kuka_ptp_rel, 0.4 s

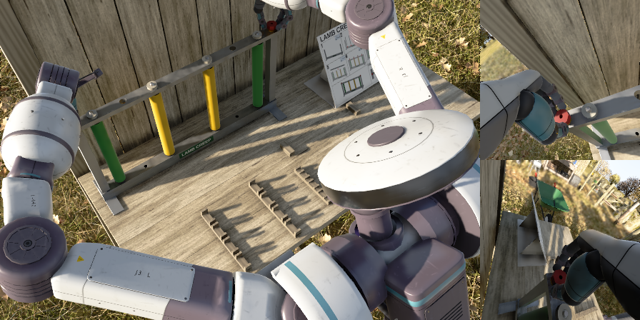R joints 136 23 -117 47 91 -115 137, 894 -363 401, 0 0 -100, -53 -85 0, 26, tips 21 31 153, 35 78 155, 8 78 154. L joints 142 50 -112 84 78 -63 50, 897 360 405, 0 1 -100, -98 -20 0, 24, tips 21 -35 153, 34 -81 154, 9 -78 154. Torso joints 425. Base. Camera -99 435 1326, 51 -33 -80, -58 -82 -4

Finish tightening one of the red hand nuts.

R: PTP_REL {A1 3.51, A2 4.45, A3 -1.60, A4 12.01, A5 -4.70, A6 7.82, A7 -10.62}
R: GRIP(31.2)
R: SET_thumb({thumb_x -0.1, thumb_y -3.6, thumb_z 0.3})
R: SET_index({index_x 0.2, index_y 3.9, index_z 0.3})
R: SET_middle({middle_x -0.1, middle_y 4.2, middle_z 1.5})
L: PTP_REL {A1 0.08, A2 -0.01, A3 0.03, A4 0.00, A5 0.02, A6 -0.06, A7 -0.02}
L: GRIP(8.7)
